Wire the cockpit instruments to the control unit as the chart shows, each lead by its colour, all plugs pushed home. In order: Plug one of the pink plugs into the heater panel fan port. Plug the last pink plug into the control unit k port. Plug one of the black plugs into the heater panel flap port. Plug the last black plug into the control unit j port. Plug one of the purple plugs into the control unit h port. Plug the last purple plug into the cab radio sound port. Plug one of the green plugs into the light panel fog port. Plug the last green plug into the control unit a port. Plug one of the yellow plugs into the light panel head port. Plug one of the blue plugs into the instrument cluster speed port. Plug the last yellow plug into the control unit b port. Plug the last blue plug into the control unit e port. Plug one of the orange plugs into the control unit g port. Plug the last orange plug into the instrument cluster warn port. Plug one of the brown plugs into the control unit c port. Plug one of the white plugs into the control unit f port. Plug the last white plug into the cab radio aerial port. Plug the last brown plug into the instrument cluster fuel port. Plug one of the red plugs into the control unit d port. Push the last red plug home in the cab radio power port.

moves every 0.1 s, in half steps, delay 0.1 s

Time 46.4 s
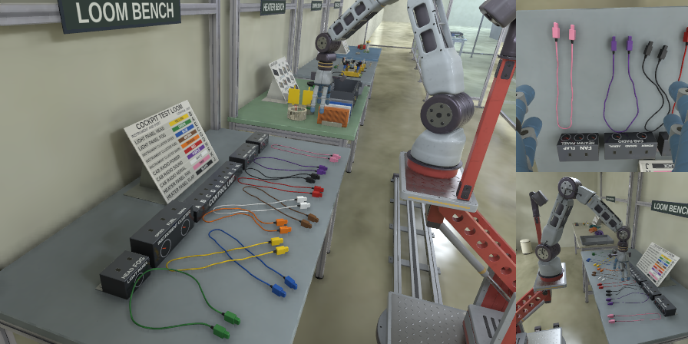C526 R571601623500600500467500405126t518426647i518574647m482574647r482426647e622482567

hold
R499494492
R497482478500500502500
R495464454502500504500
R491448429502500506500
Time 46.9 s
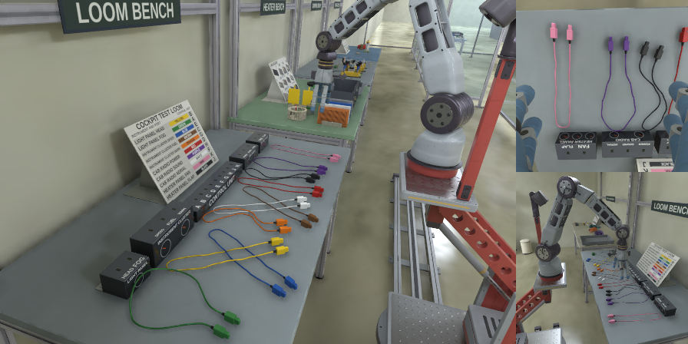C526 R570598620499600500467500405126t518426647i518574647m482574647r482426647e623481565

R490436413502500506500
R490432409502500506500
R490432407501500508500
R488432407501500508500
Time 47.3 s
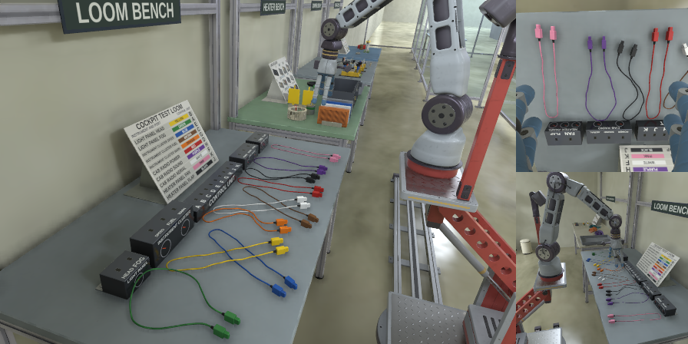C526 R568585603494600503467501405126t518426647i518574647m482574647r482426647e632475551

R488432407501500508500
R488432407501500508500
R490432407501500510500
R488432409501498510500
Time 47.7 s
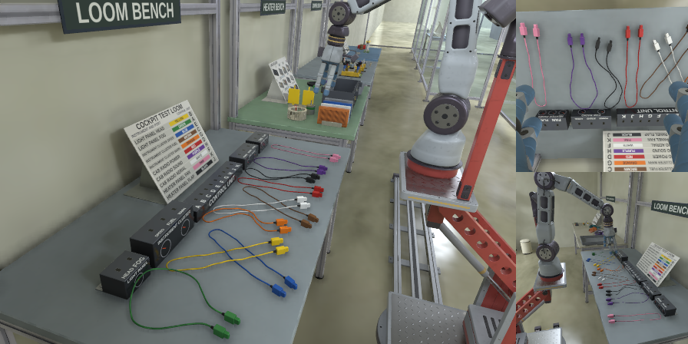C526 R565571583488599505467501406126t518426647i518574647m482574647r482426647e646471538

R490432409501498510500
R488432409501500510500
R490432407501500510500
R488432407501500508500
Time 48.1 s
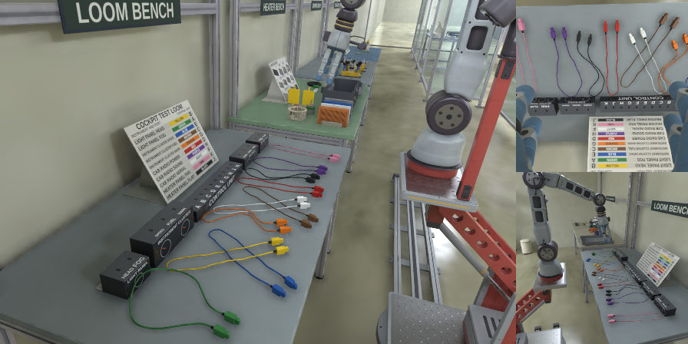C526 R563557564481598507467500405126t518426647i518574647m482574647r482426647e659470530

R490432407501500508500
R488432409501500510500
R488432409501500510500
R488432409501498508500
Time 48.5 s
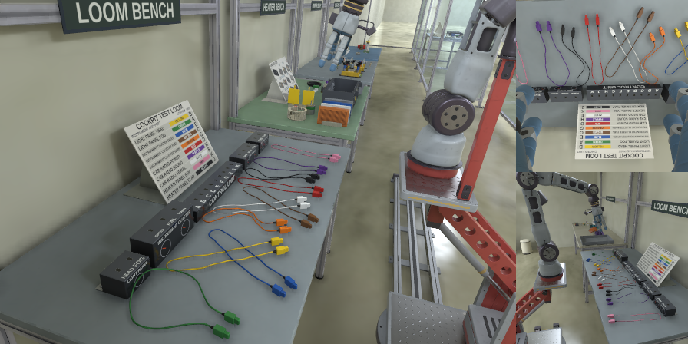C526 R560541543474596510467500406126t518426647i518574647m482574647r482426647e670471531

R488434409501498508500
R488434409501500508500
R490440417500500506500
R491448431500500504500
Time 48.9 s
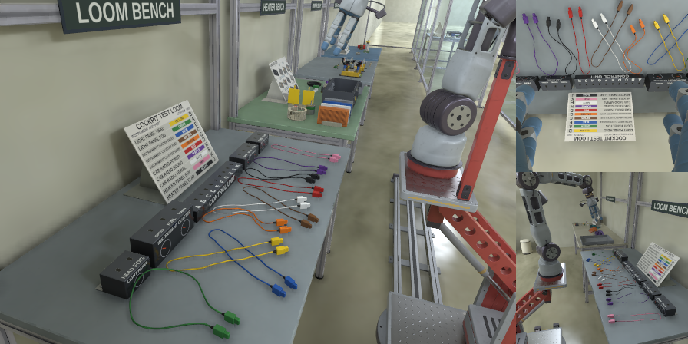C526 R558528526469594511467501406126t518426647i518574647m482574647r482426647e671471534

R493462449500500504500
R496476466
R499488484
R498496494
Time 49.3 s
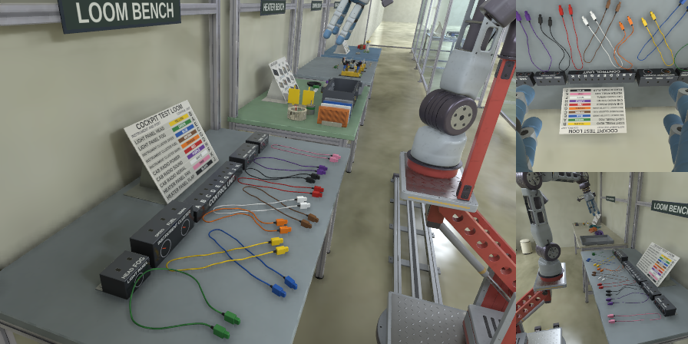C526 R556521517467594512467500406126t518426647i518574647m482574647r482426647e668471535

hold
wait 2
R498504502
R494514502e494516506
R494528502e489534515
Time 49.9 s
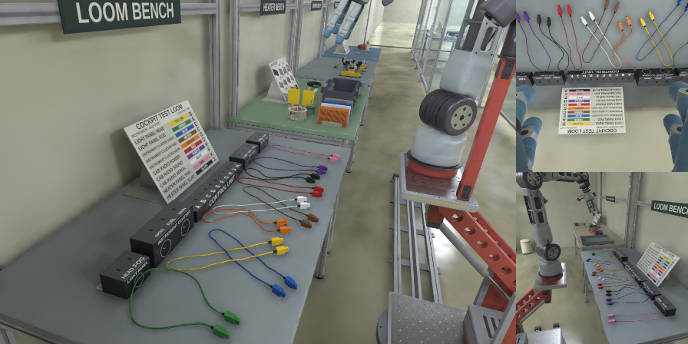C526 R556521516467594511467500405126t518426647i518574647m482574647r482426647e668471535

R494544504e489548521
R500552500e492550524
R498556500e492550524
R500550500e493550522
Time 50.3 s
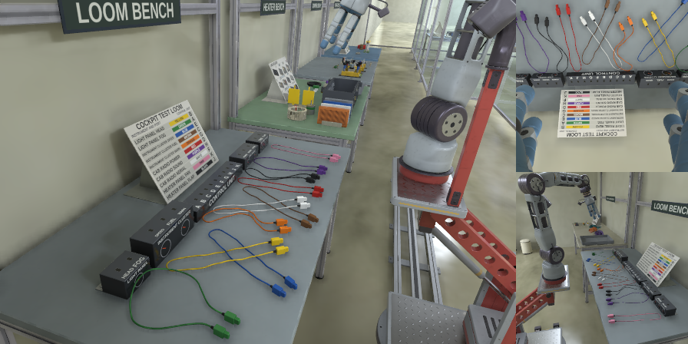C526 R555530517467594511467500405126t518426647i518574647m482574647r482426647e666479539

R502544500e493548522
R502542500e493548522
R502542500e493548522
R502542500e493548520
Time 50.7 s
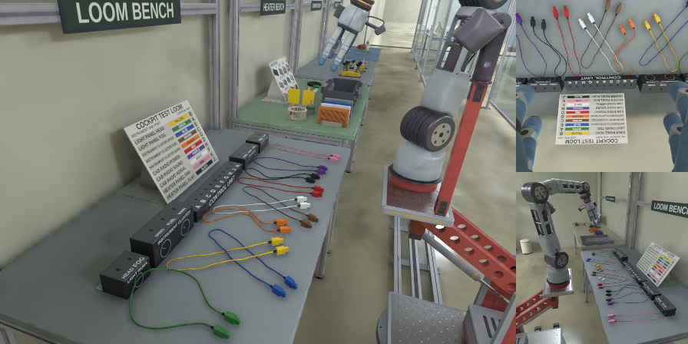C526 R555541517467594511467500405126t518426647i518574647m482574647r482426647e664492544

R502542498e493548520
R502542498e493548520
R504540498e493548520
R504532498e493548520
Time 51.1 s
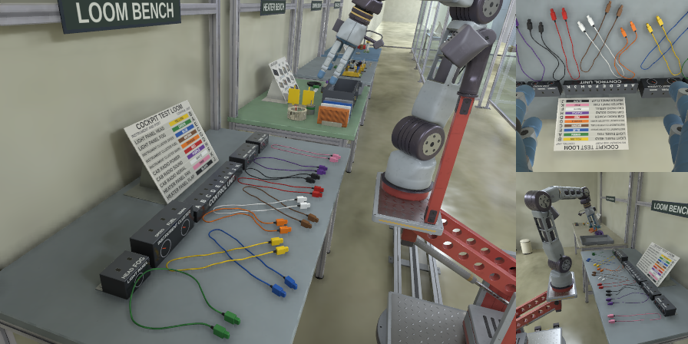C526 R555548516467594511467500405126t518426647i518574647m482574647r482426647e662499548

R504520498e495534514
hold
R502500500
hold
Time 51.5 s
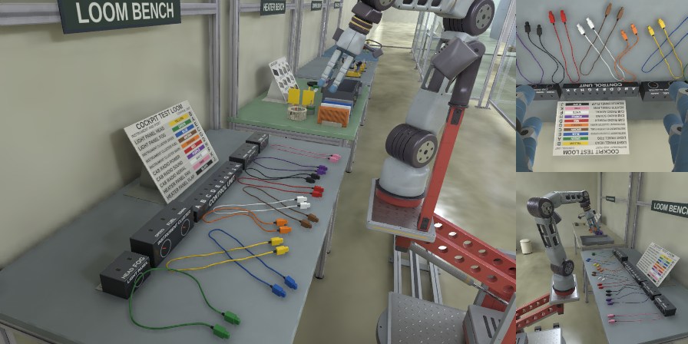C526 R556553516467594511467500405126t518426647i518574647m482574647r482426647e661506551

hold
hold
R503512512t500503500i500497500m500497500r500503500
R506526528t500507500i500493500m500493500r500507500
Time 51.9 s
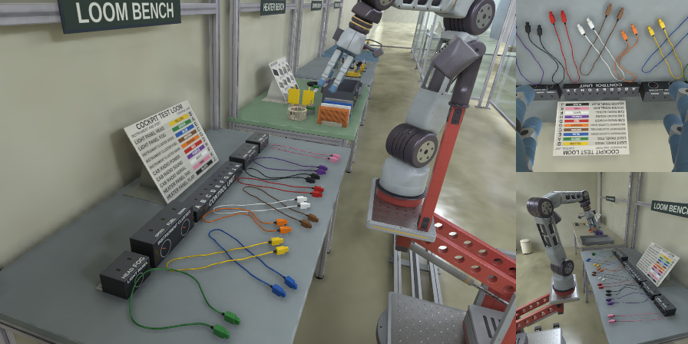C526 R556553516467594511467500405126t518426647i518574647m482574647r482426647e661506550

R510544553498500494500t500510500i500491500m500491500r500509500
R513560571497500488500t500510500i500490500m500490500r500510500
R516568583493502483500t500509500i500490500m500490500r500510500
R518572585491502479500t500507500i500489500m500489500r500511500
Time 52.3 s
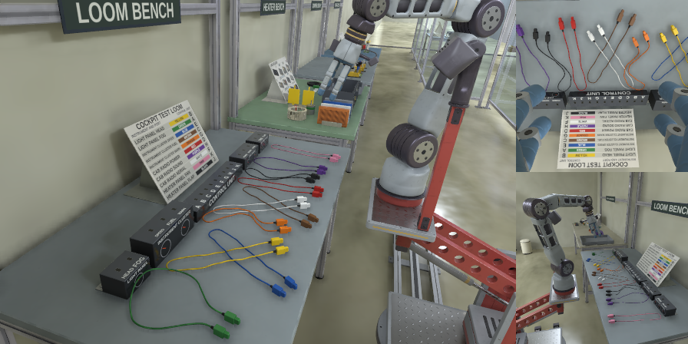C526 R559563528472596509467500405108t518438647i518562647m482562647r482438647e667507548

R516572585490502475500t500505500i500489500m500489500r500511500
R516572585490502473500t500505500i500489500m500489500r500511500
R514572585490502471500t500506500i500489500m500489500r500511500
R516572587492502471500t500507500i500489500m500489500r500511500
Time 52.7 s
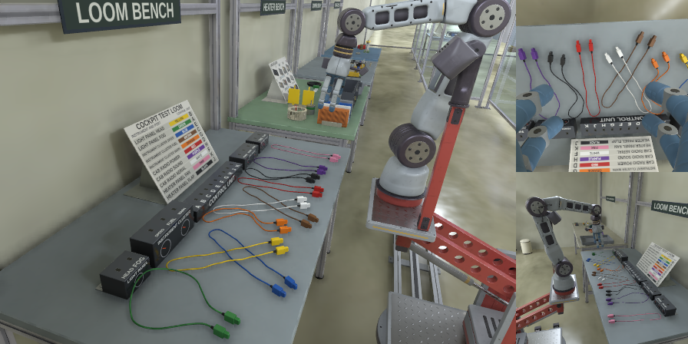C526 R563578546490599501466498406087t518446647i518549647m482549647r482451647e665506536

R514574587490504469500t500508500i500489500m500489500r500511500
R516572587490504469500t500509500i500489500m500489500r500511500
R514574587490502467500t500509500i500488500m500488500r500511500
R514572585490502467500t500508500i500495500m500495500r500505500
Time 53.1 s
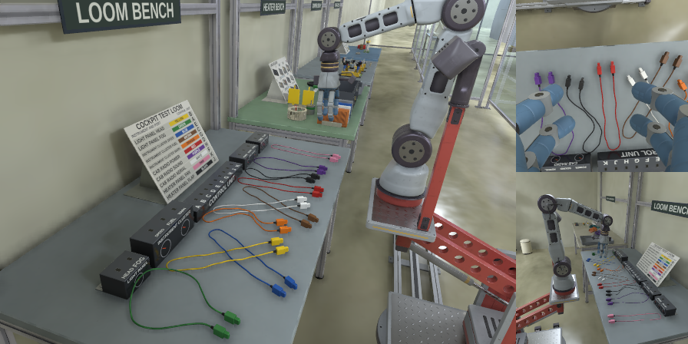C526 R567593564511599493463497407063t518456647i518536647m482536647r482464647e647503534

R512574587490502467500t500509500i500495500m500495500r500505500
R514574587490502467500t500510500
R514574587488502467500t500505500
R514574587488502467500
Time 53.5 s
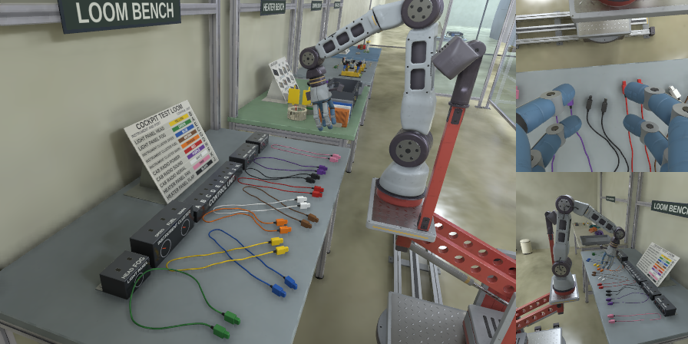C526 R571608581533593483461497408046t518468647i518530647m482530647r482470647e623504546

R516574587490502469500t500503500
R516576587490502469500
R516574587490502469500
R516576587490502469500
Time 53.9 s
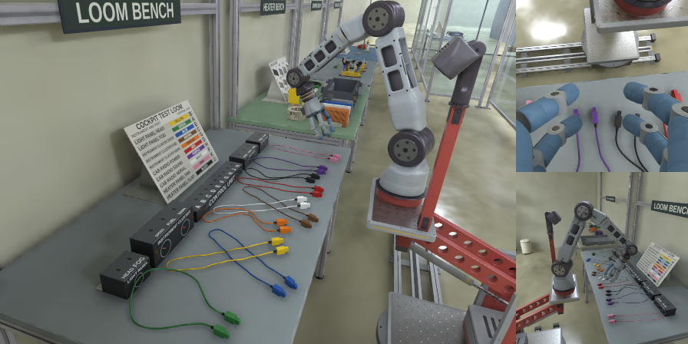C526 R575624599553581474459498409042t518471647i518529647m482529647r482471647e602512565

R522572586492502471500
R524572586492502473500
R530568586492500475500
R533566582491500477500
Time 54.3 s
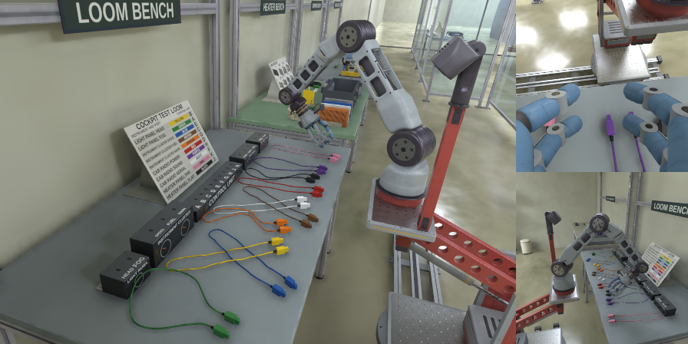C526 R580638617567567467457499410042t518471647i518529647m482529647r482471647e587528586

R533554570495500484500
R530542558497500490500
R523526540
R516516523500500498500
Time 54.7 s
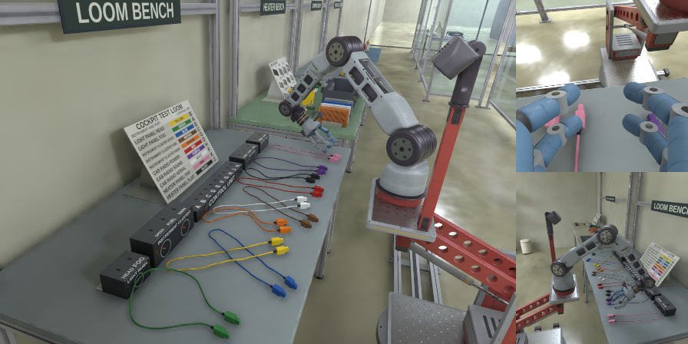C526 R587648631573558464456500410042t518471647i518529647m482529647r482471647e583542601

R507506509
hold
hold
R502508506t500503500i500497500m500497500r500503500
R503520512t500506500i500494500m500494500r500506500
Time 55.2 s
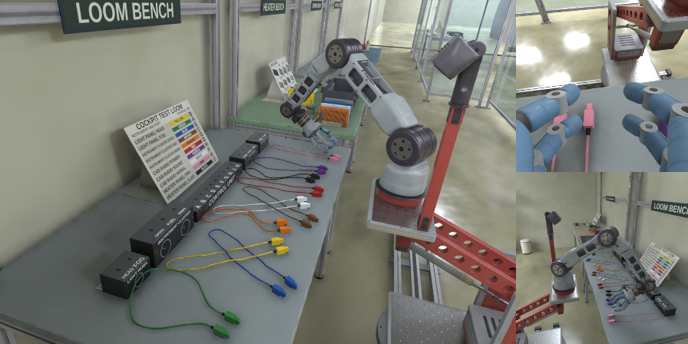C526 R589650633573558464456500410042t518471647i518529647m482529647r482471647e583545604

R505534518t500509500i500491500m500491500r500509500
R505542522500502500500i500494500m500494500r500506500
R507546518t500506499i500494499m500494499r500506499
R507542513t500502499i500497499m500497499r500503499
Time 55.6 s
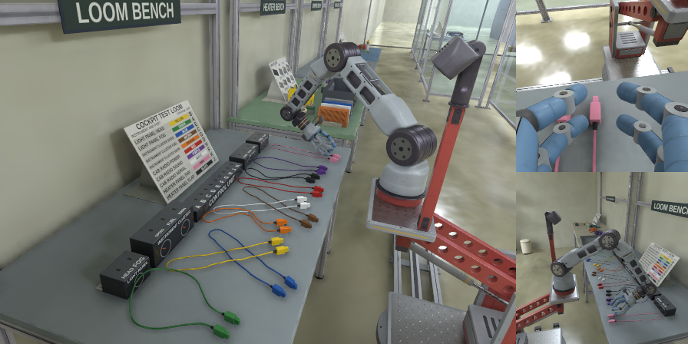C526 R590656636573557464456500410026t518480647i518522647m482522647r482478647e582550608

R508530505t500505499i500492498m500492498r500508498
R506520500t500501500i500499500m500499500r500501500
R504510498t500504501i500497501m500497501r500503501
R504504498t500504501i500497501m500497501r500503501
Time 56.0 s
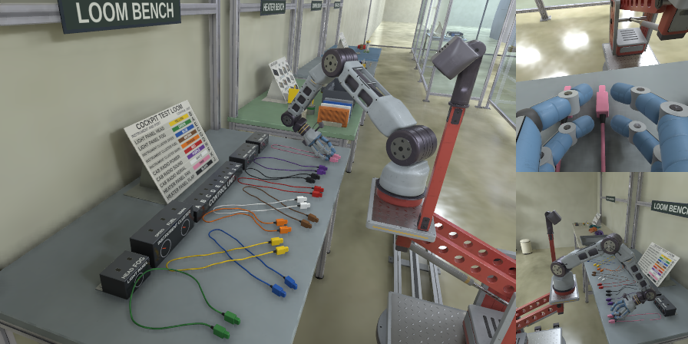C526 R591663637573557463455500411016t518484646i518516646m482516646r482484646e581554611

Rt500505500i500496500m500496500r500504500
Rt500506500i500494500m500494500r500506500
Rt500506500i500495500m500495500r500505500
Rt500505500i500495500m500495500r500505500
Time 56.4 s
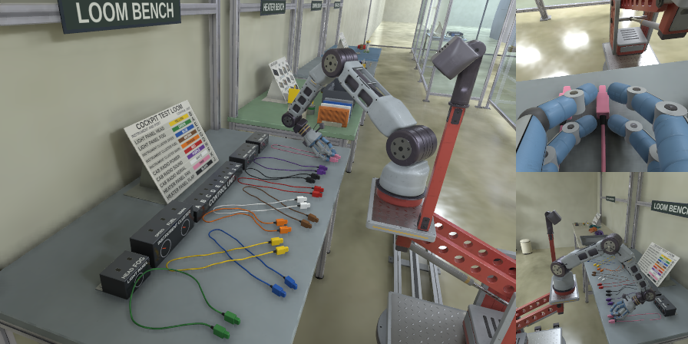C526 R592663637573558464455500410007t518489647i518513647m482513647r482487647e582554611

Rt500504500i500494500m500494500r500506500
Ri500495500m500499500r500501500
Rt500505498i500494497m500493497r500507497
Rt500510496i500488494m500486494r500514494
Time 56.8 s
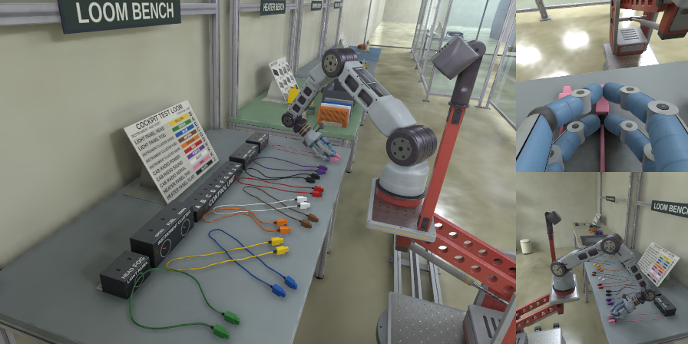C526 R592663637573558464455500410000t518494647i518508647m482510648r482490648e582554611

Rt500513494i500483491m500481491r500519491
R500498500t500513494m500481491r500519491
R498490500
R498480500
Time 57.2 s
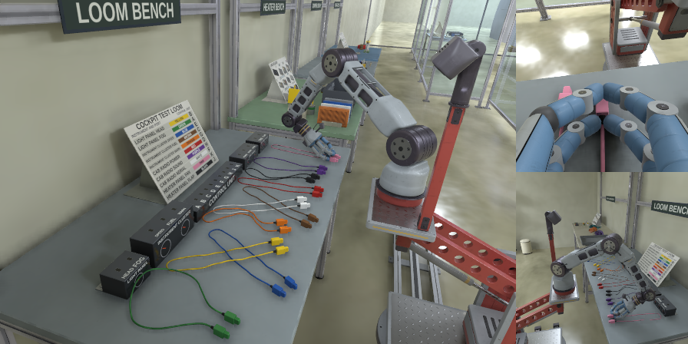C526 R592663637573558464455500410000t518496647i518507647m482509647r482491647e582554611

R496470502
R494464504
R494468504
R498478502
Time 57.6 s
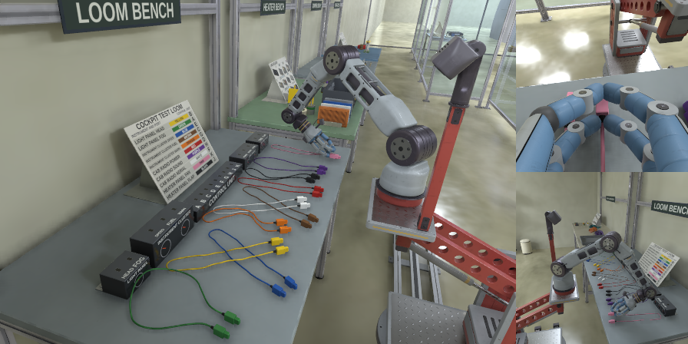C526 R591657638573558464455500410000t518496647i518507647m482509647r482491647e583551609

hold
R500498500
hold
hold
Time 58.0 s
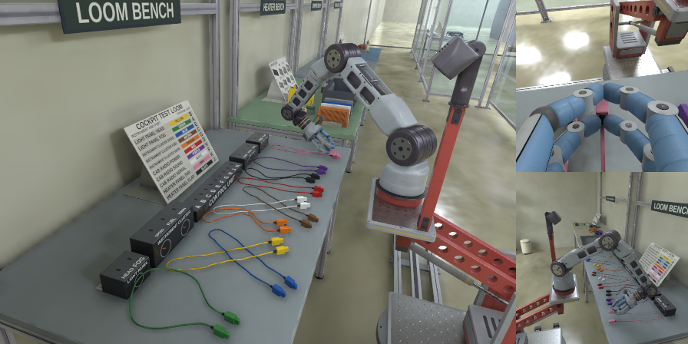C526 R590655638573558464455500410000t518496647i518507647m482509647r482491647e583549608

R494484502502500504500
R486466503505498508500
R467444508509498517500
R447434514510498525500
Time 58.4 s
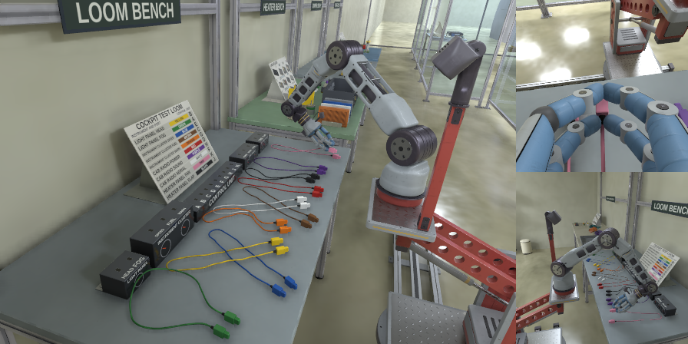C526 R588650638571561466456500410000t518496647i518507647m482509647r482491647e584547607

R431432519512498533500
R422442521514496535500
R418454523514496535500
R416464524514496535500
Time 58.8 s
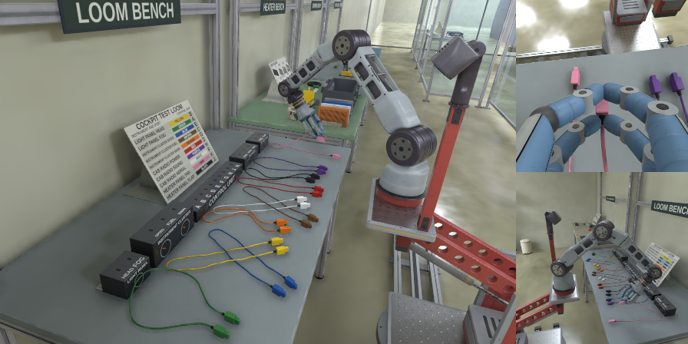C526 R573638643556579474458499409000t518496647i518507647m482508647r482491647e587537599

R418470525516498535500
R420474523516496537500
R420476523516496537500
R420480523514496537500
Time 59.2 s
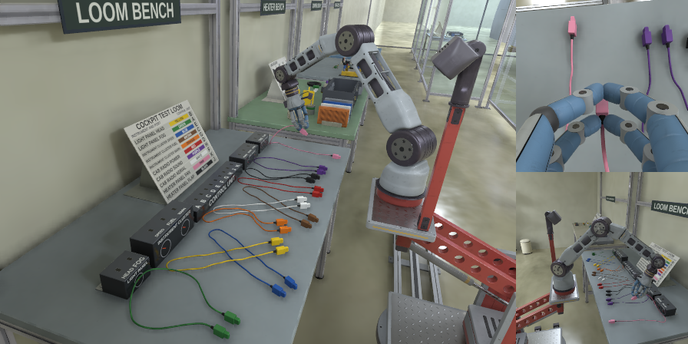C526 R556632648534592484461499408000t518496647i518507647m482508647r482491647e589532594

R420482523514498535500
R420484523516498535500
R416488522516496537500
R414490524516496537500
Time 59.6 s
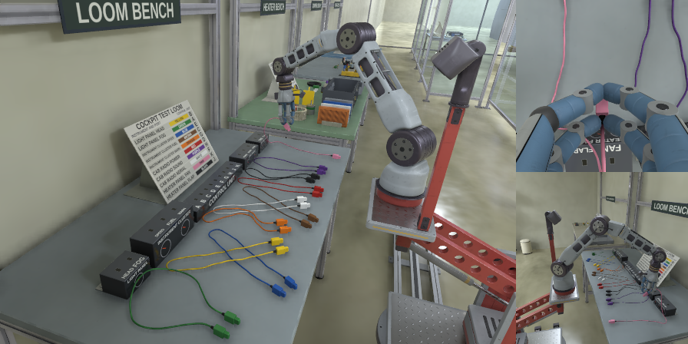C526 R538629653511599495463499407000t518496647i518507647m482508647r482491647e589530591

R410496528516496537500
R408504528514496537500
R410516528514496533500
R416528526512498529500
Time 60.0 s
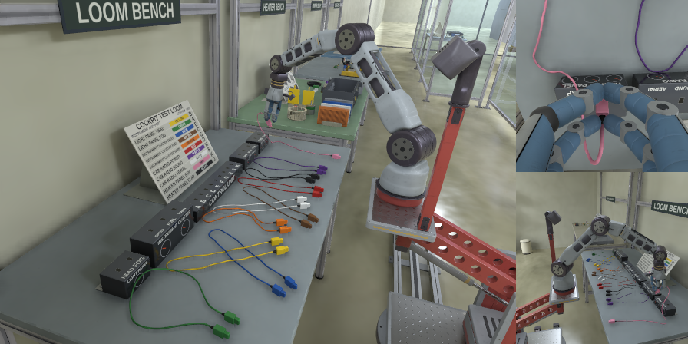C526 R519628659486599505466499406000t518496647i518507647m482508647r482491647e588530591

R432532522509498521500
R451534517505500512500
R467526510
R482520505
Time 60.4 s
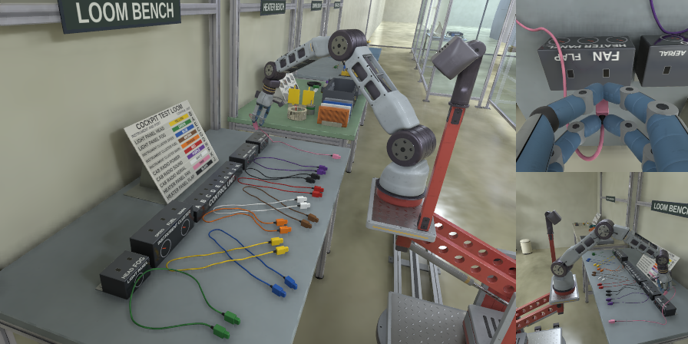C526 R505634663474596510467501406000t518496647i518507647m482508647r482491647e583536594

R492508503500500502500
R498504502
hold
hold
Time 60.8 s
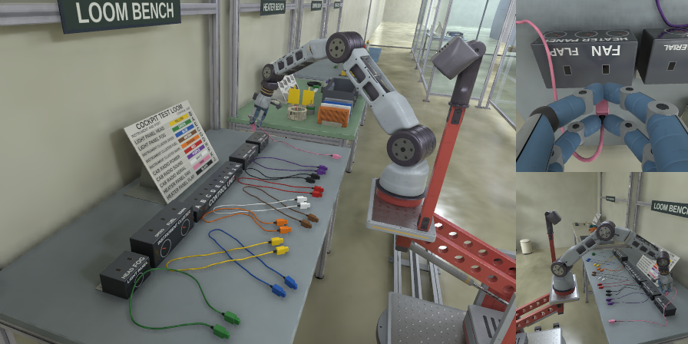C526 R504636664473596510467500406000t518496647i518507647m482508647r482491647e581538595

R507516492500500502500
R513532485
R513536485502500502500
R509528493
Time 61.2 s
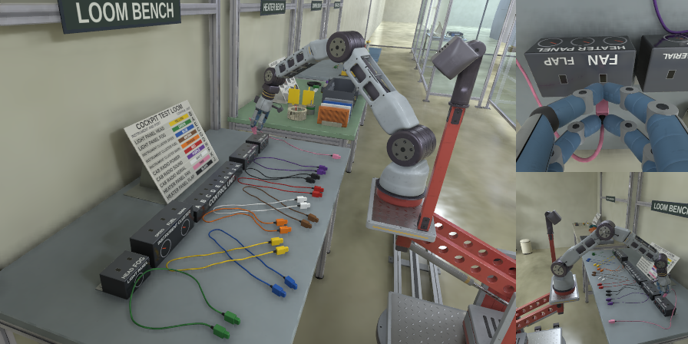C526 R505640662472595510467500406000t518496647i518507647m482508647r482491647e581538595

R504520498
R500514502
R494506502
R490504503
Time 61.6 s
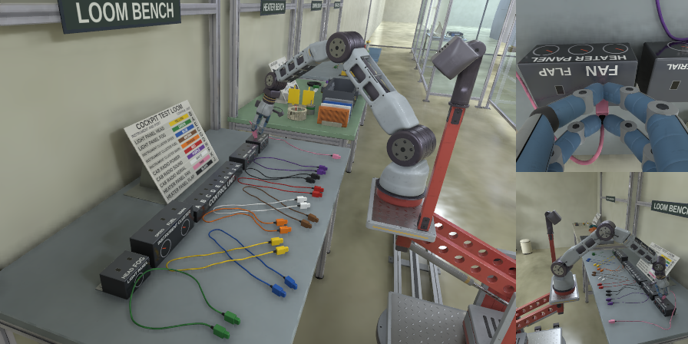C526 R506644662471595511467501406000t518496647i518507647m482508647r482491647e581538595

R490504503
R490506503
R494508502
R500510500
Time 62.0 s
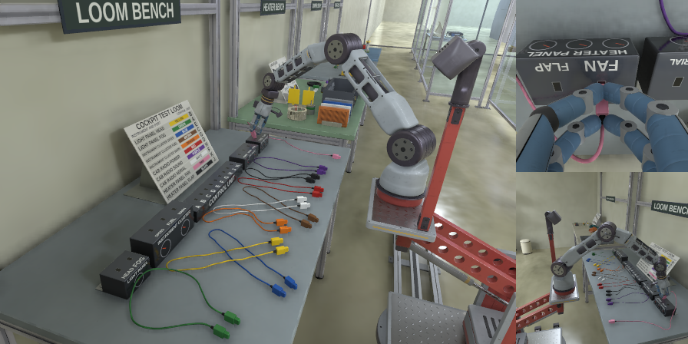C526 R504645662471595511467501406000t518496647i518507647m482508647r482491647e580540596

R512506497
R518502493
R520500493
R518502493
